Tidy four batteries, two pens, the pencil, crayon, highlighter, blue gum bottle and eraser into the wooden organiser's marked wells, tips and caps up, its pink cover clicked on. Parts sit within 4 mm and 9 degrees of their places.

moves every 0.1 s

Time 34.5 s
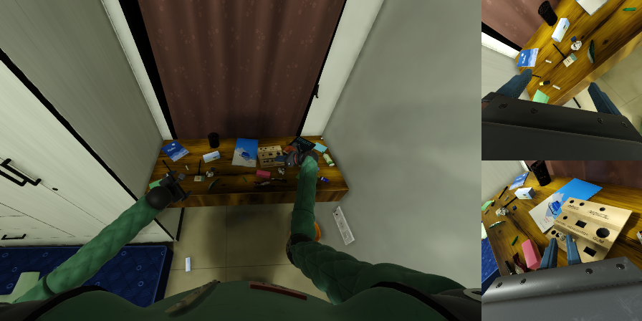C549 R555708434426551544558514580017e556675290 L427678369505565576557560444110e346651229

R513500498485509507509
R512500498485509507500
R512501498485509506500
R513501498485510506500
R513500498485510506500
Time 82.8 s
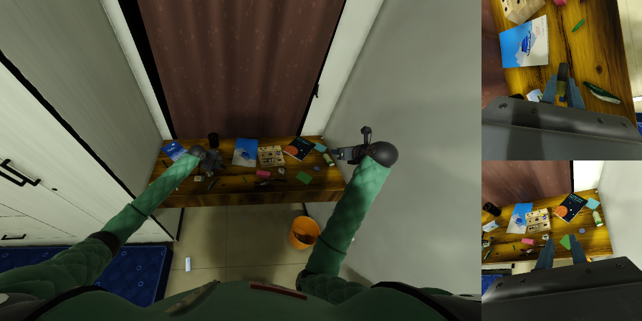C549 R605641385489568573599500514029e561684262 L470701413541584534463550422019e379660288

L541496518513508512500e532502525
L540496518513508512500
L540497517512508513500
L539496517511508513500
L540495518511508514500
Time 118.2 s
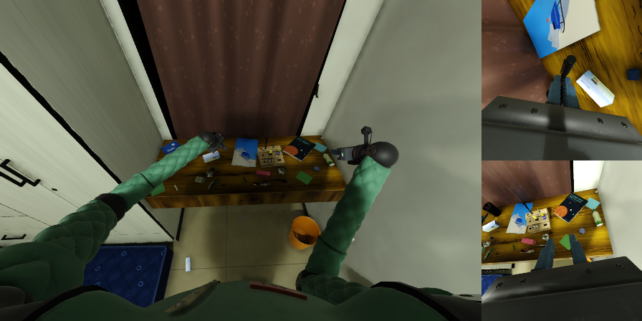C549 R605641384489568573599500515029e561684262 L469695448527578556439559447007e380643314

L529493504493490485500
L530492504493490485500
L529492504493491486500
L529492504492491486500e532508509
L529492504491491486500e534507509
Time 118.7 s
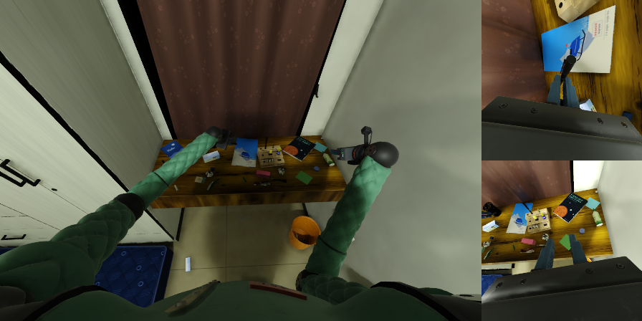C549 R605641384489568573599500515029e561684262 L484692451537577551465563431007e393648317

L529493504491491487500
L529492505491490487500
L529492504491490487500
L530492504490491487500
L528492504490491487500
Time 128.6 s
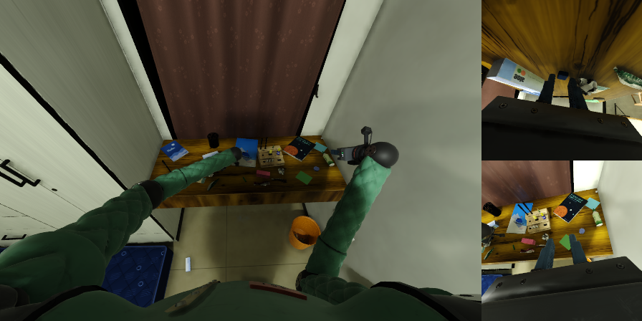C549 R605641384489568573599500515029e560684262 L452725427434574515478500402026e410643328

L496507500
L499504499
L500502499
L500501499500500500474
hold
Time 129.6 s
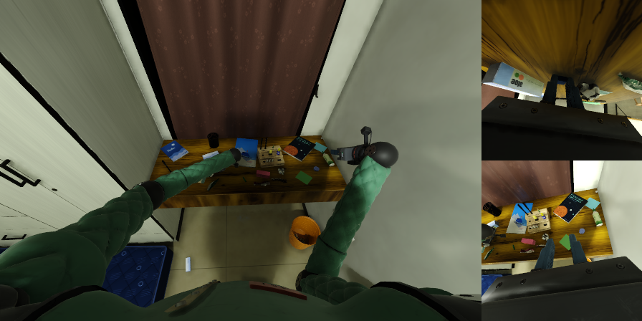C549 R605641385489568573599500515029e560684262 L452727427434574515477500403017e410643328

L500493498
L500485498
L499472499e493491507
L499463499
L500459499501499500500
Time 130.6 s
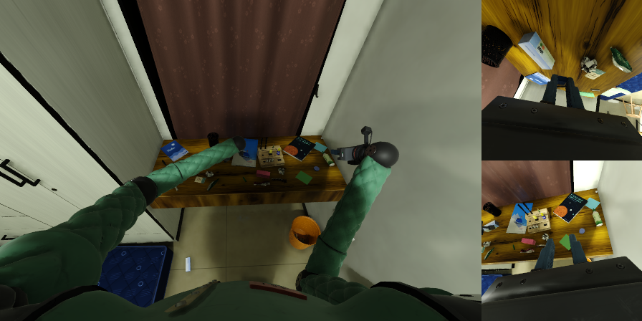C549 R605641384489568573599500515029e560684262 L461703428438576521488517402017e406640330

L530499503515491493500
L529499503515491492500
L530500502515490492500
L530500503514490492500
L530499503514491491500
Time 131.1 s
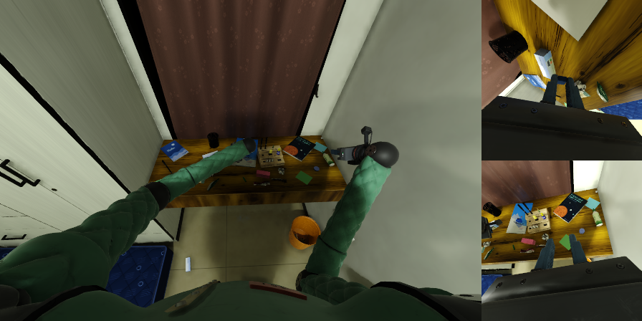C549 R605641384489568573599500515029e560684262 L476703430443577530507541409017e417645327

L529499503514491491500e522505499
L529499502513491490500
L530499503513491490500
L530500502513490490500
L530499502513490489500
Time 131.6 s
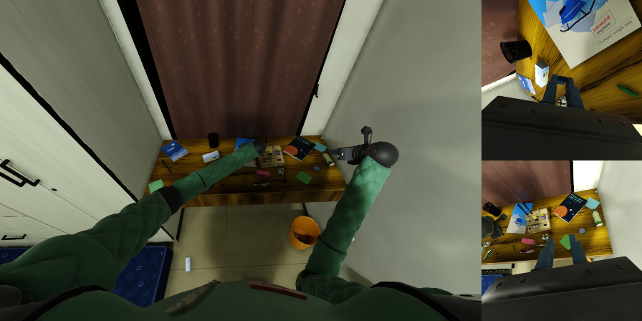C549 R605641384489568573599500515029e560684262 L494703432452577541534560427017e427649325

L530499502512491489500
L529499503512491489500
L530498503512491488500
L529499502512491488500
L530499502511490487500
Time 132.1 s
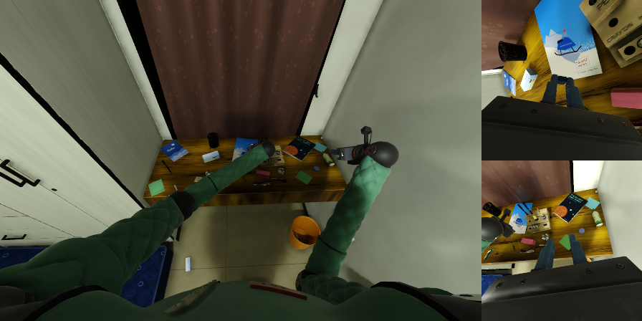C549 R605641384489568573599500515029e560684262 L511704434460577550558564449017e439653321

L530498503511491487500e526500498
L530498503511491487500e526499499
L530498502510491487500
L529498502510491487500
L529499502510491487500
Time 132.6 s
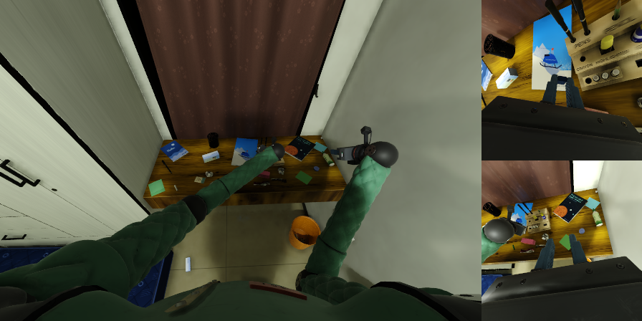C549 R604641384489568573599500515029e559684262 L526704436468575558578555471017e451655318

L530499502509491486500
L530498502509492485500
L531497502509492485500
L530499502508492485500
L529498502508492485500e525493500
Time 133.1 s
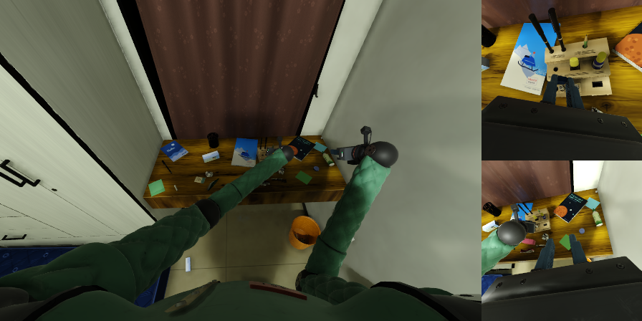C549 R604641384489568573599500515029e559684262 L542704438477572566593535493017e464655315

L530499501508492484500
L529499502507492484500
L529501501507492485500e524488504
L524507501506494487500e517485512
L517514501504496490500e513484513
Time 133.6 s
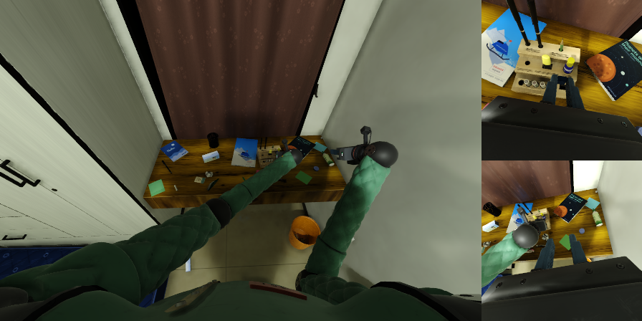C549 R604641385489568573599500514029e559684262 L560706440487567573599505512017e474652315

L507518500e510485513
L500517500e510488509
L498513499e511492505
L499506498
L499502498
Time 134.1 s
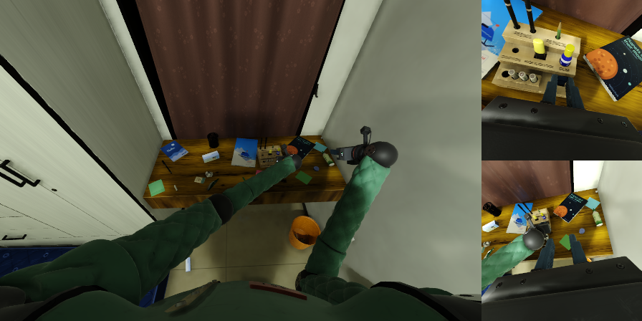C549 R604641384489568573599500515029e559684262 L562715440489567574599501514017e475649317

L499501499
L500500499
hold
hold
L498498499
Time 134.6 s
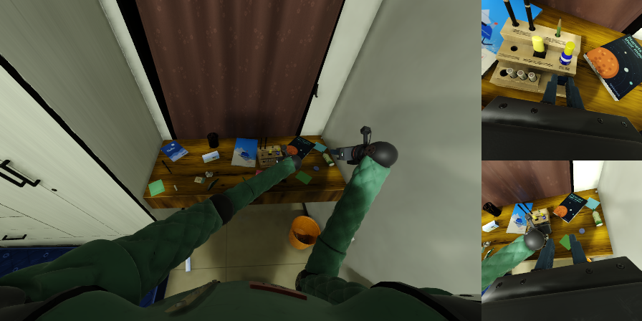C549 R604641384489568573599500515029e559684262 L562716440489567574599501514017e476649317

hold
hold
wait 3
L498499498499499499500
L498500498
L499502498
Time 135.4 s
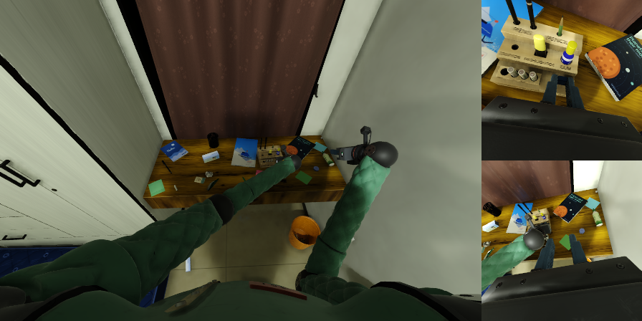C549 R604641384489568573599500515029e559684262 L562717440489568573599500515017e476649317

L499504499
hold
hold
L499503499
hold
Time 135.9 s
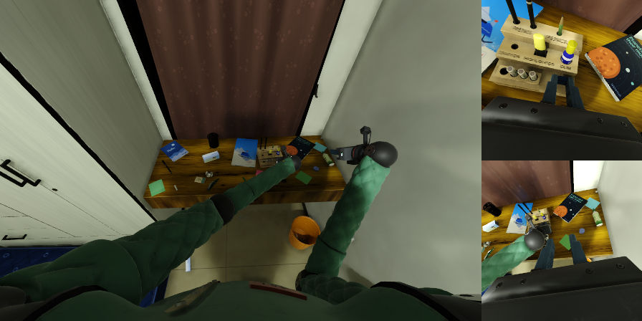C549 R604641385489568573599500515029e559684263 L562717440489567574599500515017e477649318

hold
L499504499
L499505499
L499506498
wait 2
L499503499
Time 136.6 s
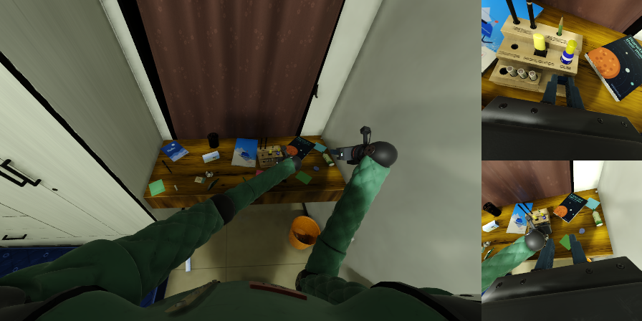C549 R604641385489568573599500515029e559684263 L562717441489566574599500515017e478649318

L498499499
L498495498
L499493497
L499495497
L499500497
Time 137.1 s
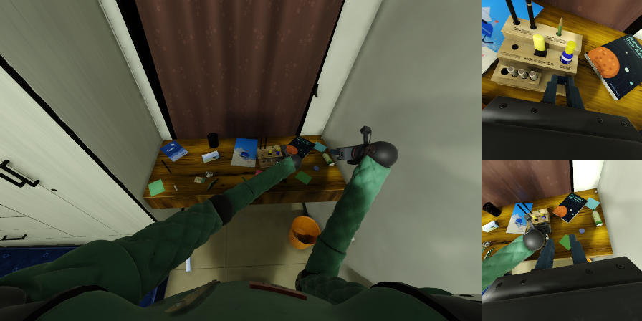C549 R604641384489568573599500515029e559684262 L562716439489568573599500515017e476650316

L499503497
L499504498
hold
hold
R499503506500498500500
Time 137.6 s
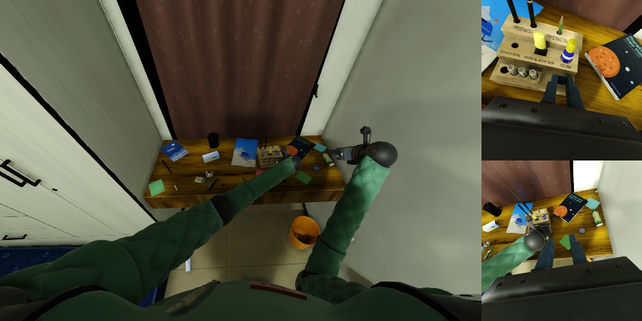C549 R604641385489568573599500515029e559684262 L562717440489567574599500515017e477650317

R498509513500495499500
R498516522500491498500
R498522530501488498500e516497513
R498527537502486498500e518495517
R497529541502484497500e522493519
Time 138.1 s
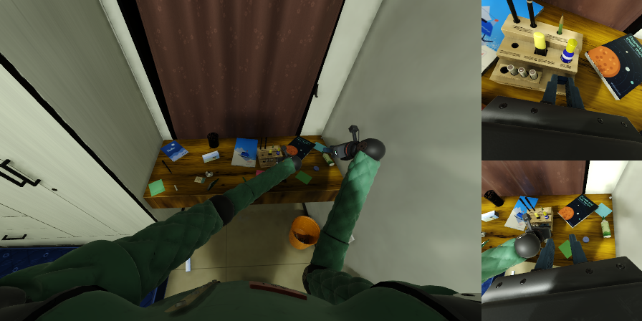C549 R603653401476567570594497535029e566683267 L562717440489567573599500515017e476650317

R497530543503483497500e524491522
R498530542503484497500e524491524
R497530542504484497500e523489527
R497530542504484498500e522487529
R498528541505484498500e520485532
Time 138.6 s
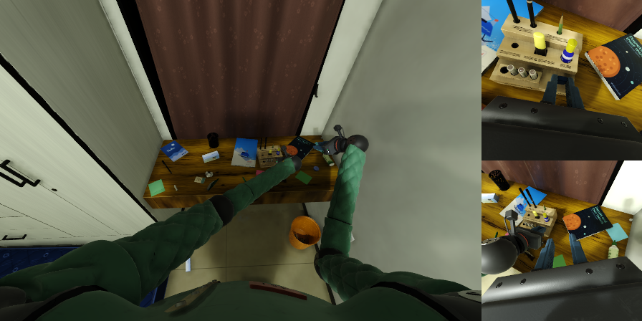C549 R602670424458565564578490561029e578678278 L562717439489567573599500515017e476650316

R497529542505484498500e519482535
R498527538505486498500e517481535
R498523533505488499500e514481533
R499516524504491499500e511484528
R499509515503494499500
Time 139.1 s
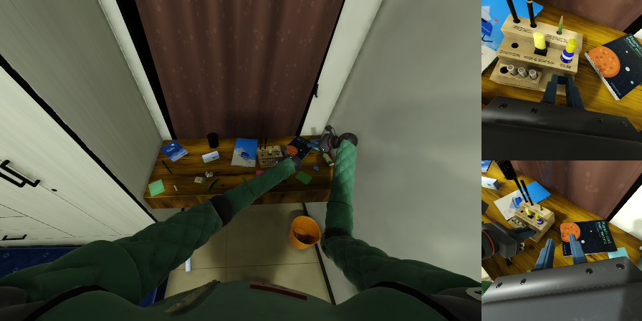C549 R602683441446561558563484576029e585670292 L562717439489567573599500515017e476650316

R498503507
hold
hold
hold
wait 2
R498498499
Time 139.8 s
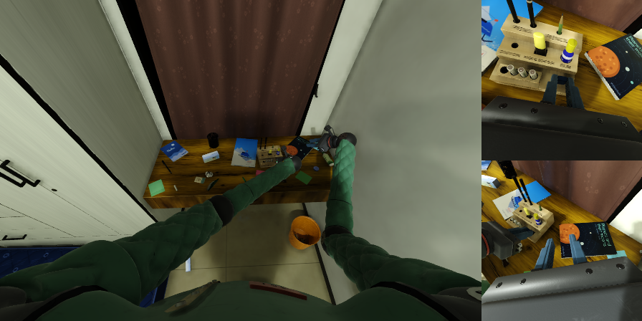C549 R601684443445561558561482577029e586669294 L562717439489567573599500515017e476650316

R497497499
hold
hold
L499498498
L498494499
L498495501
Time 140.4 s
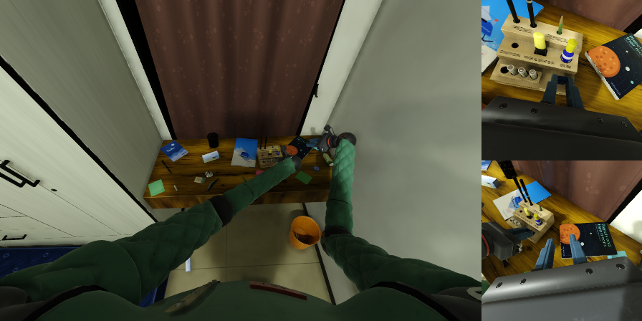C549 R601684443445561558561482577029e586669294 L561716439489568573599500515017e475650316

L498499503
L498503502
L499504500
hold
hold
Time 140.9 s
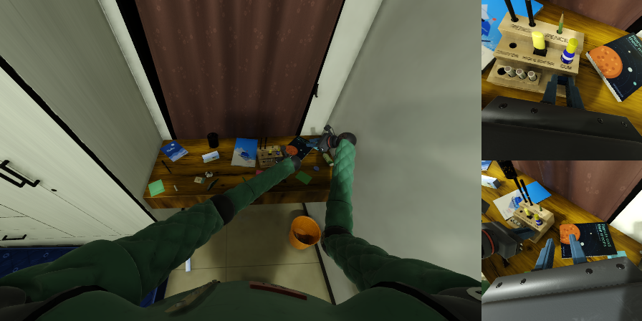C549 R601684443445561558561482577029e586669293 L561718440489568573599500515017e476649316

hold
L498499499
L499501499500500499510
L499500499500500500509
L499499498500500500500
R499498499
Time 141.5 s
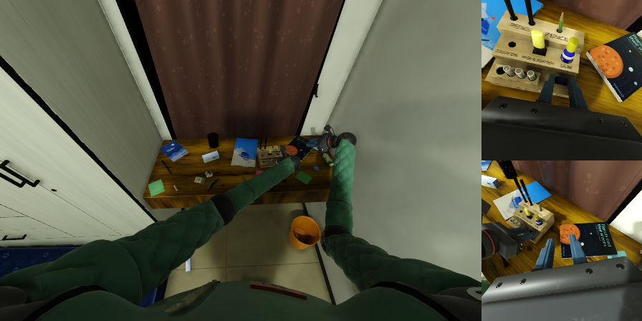C549 R601684443445561558561482577029e586669293 L561719440489568573599500515026e477649316

L498497498
L499491495
L500486490
L498478485500501501500e492503500
L493473484499503503500e485505501
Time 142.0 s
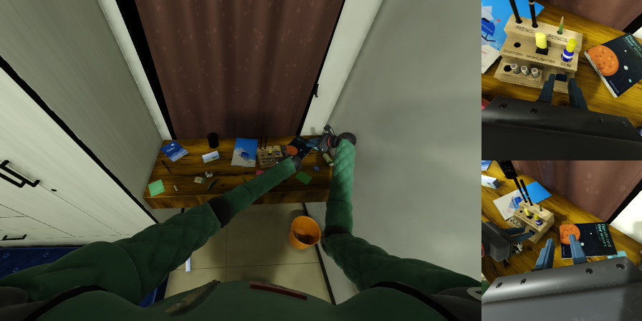C549 R601684443445561558561482577029e585669293 L561715437489568573599500514026e472652314

L480481486498506508500e477506502
L468493487498509513500
L462499488497511515500
L462500488496512515500
L462500489496512514500
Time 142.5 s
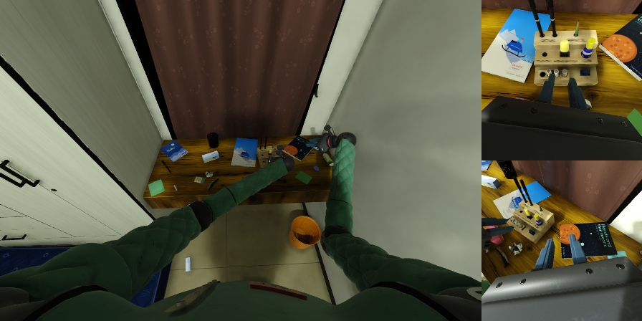C549 R601684443445561558561482577029e586669294 L546709429487569571597522496026e453658313

L461500488496512514500e464500505
L462500488496511514500e465497507
L462500489496511515500
L462500489496512515500
L461500488496512514500
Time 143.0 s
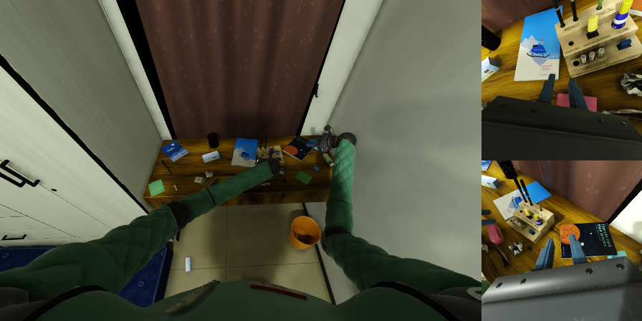C549 R601684443445561558561482577029e586669294 L526710423484570569584546473026e431658314

L462501488495511514500
R499498499 L462501487495512514500e466491506
L463500488495512513500e465489506
L461500488495512514500e467489505
L462500488495512514500e468488504
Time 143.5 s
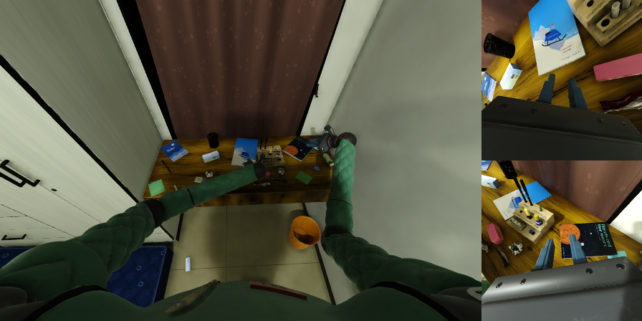C549 R601684443445561558561482577029e587669294 L508711417481572567564561453026e409654315

L462500488495511513500e469488503
L463500488495511513500e470487503
L463500488495512513500
L463500488494512513500
L462501487494512513500
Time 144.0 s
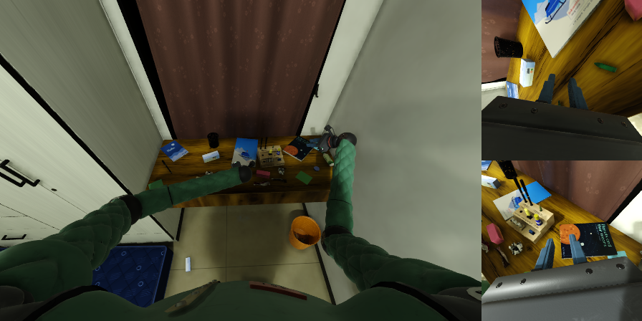C549 R602684443445561558561482577029e587669294 L486712410477573565532568434026e390647315

L462500488494512513500
L462500488494512513500e471480503
L463500488494512513500
L463501488494512513500
L463500488494512513500
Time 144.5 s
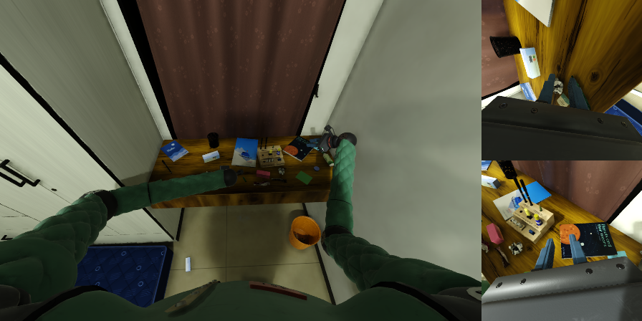C549 R602684443445561558561482577029e587669294 L467713404474574562498564423026e373637314

L462500487493512512500
L462500487493513512500
L463500488493513512500e476479499
L463500488493513513500e478479499
L462500488493512513500e479479498
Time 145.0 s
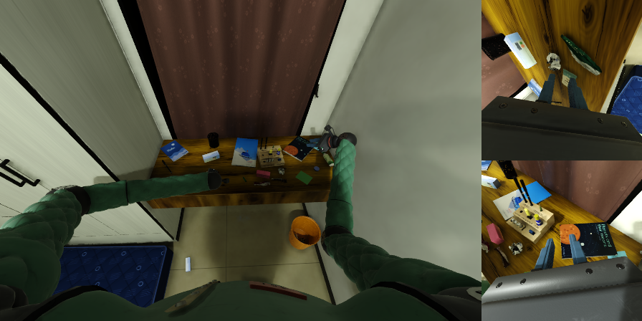C549 R602684443445561558561482577029e588669294 L447713398471575560465550421026e358626312

L463501487493512512500e479480496
L464500488493512511500e480481496
L464500487493513512500e481481495
L463500488493513512500e482482494
L462500488493512512500e482481494
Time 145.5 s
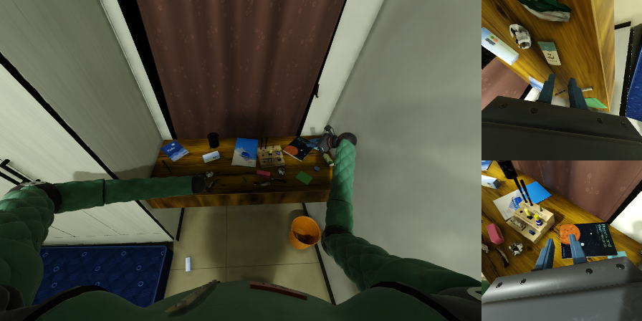C549 R602684443445561558561482577029e588669294 L426714392468575557437528427026e345615308

L464501487492512511500
L465500488492513511500
L465501488493512511500
L469502489494511510500
L475505491495509508500
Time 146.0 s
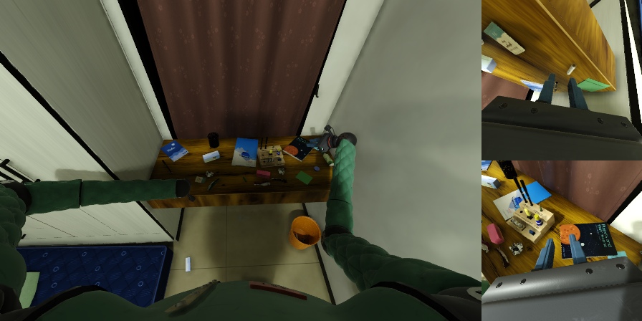C549 R602684443445561558561482577029e588669294 L407715385465576555419504442026e335605302

L487507495497504504500
L496508498
hold
hold
hold
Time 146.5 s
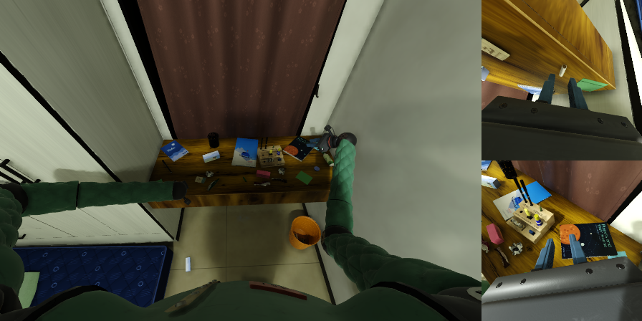C549 R602684443445561558561482577029e588669294 L404719384464576554417500444026e334605301

hold
hold
L501499499
L502499499
L503499499
hold
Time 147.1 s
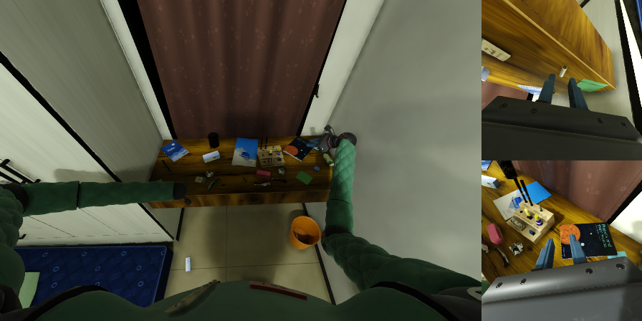C549 R602684443445561558561482577029e588669294 L405719384464576554417500444026e335605302

hold
hold
L498502501
L496507504
L496511506e508503509
L496513507500501500500e509505509
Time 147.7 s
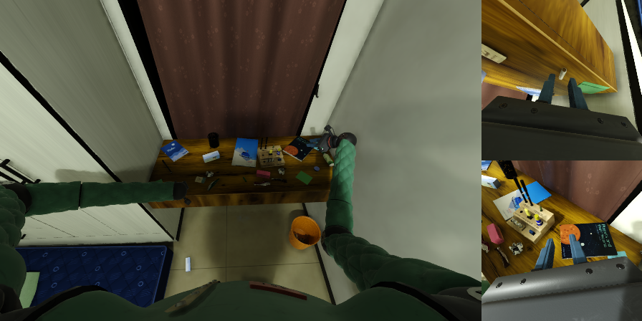C549 R602684443445561558561482577029e588669294 L403722386464576554417500444026e336606303

L497511505
L498509502
L500505500
L500502499
hold
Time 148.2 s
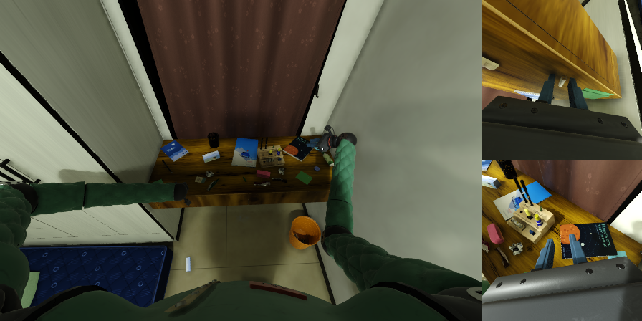C549 R602684443445561558561482577029e588669294 L402727388464576554416500445026e337608304

L500501500500500500474
hold
hold
hold
hold
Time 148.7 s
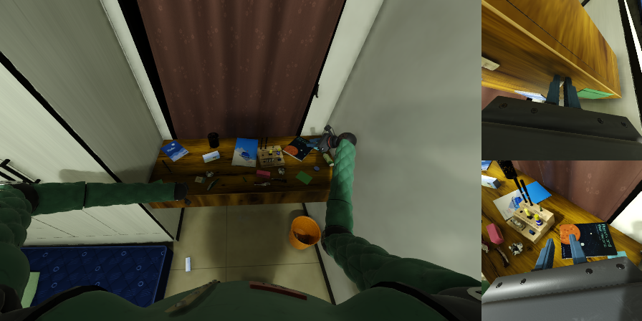C549 R602684443445561558561482577029e588669295 L402727388464576554417500445009e337608304

hold
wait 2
L500494499
L500485499
L500472500
L501463499
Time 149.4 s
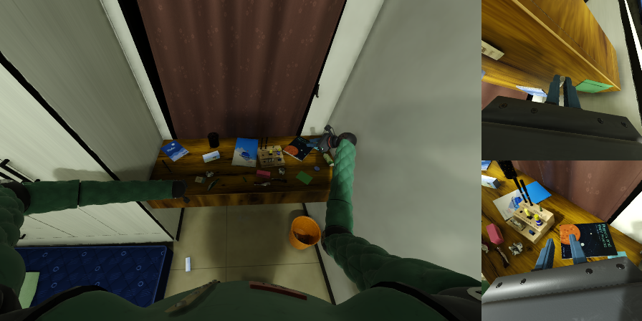C549 R602684443445561558561482577029e588669294 L402719388464576554416500445009e335605302

L503459499500499499500
L506459501501499498500e494483503
L520467506502497493500
L533476512502495488500
L541488514502494484500
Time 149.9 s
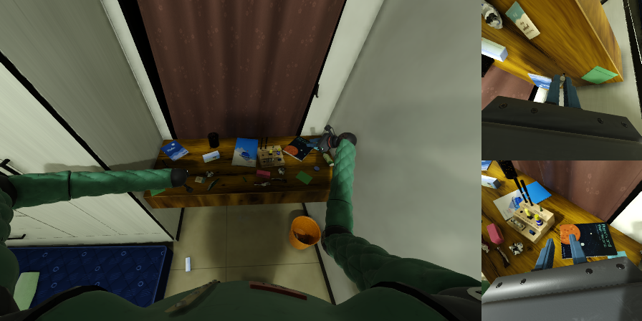C549 R602684443445561558561482577029e588669295 L410703391470579554420510441009e332598303

L543495514503493483500
L544498514503493482500
L543497514502493483500
L543497514501493483500e520514516
L544497515500493482500e521514516
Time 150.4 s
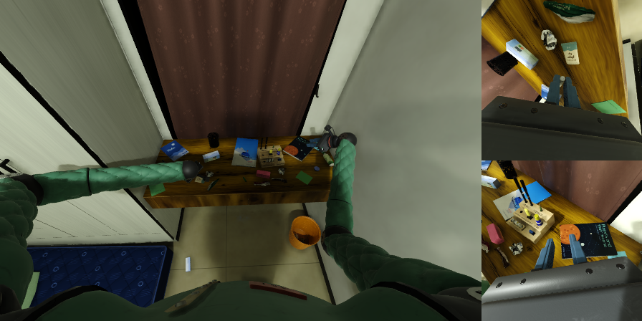C549 R602684443445561558561482577029e588669294 L435702400491584554438538431009e340606309

L544497515500493482500e522516514
L544497514500492483500e523517514
L542498513499492483500
L543498513498493483500
L543497514497493483500
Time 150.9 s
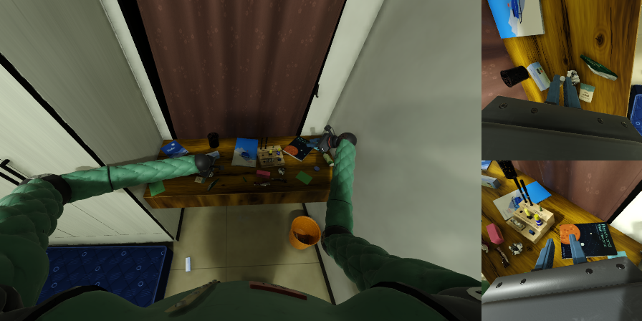C549 R602684443445561558561482577029e588669294 L459702408511585552464552422009e350615314

L542497514497492483500
L542497513496492483500
L542496513496493484500
L543496514495493484500
L542497514494493484500e531514514
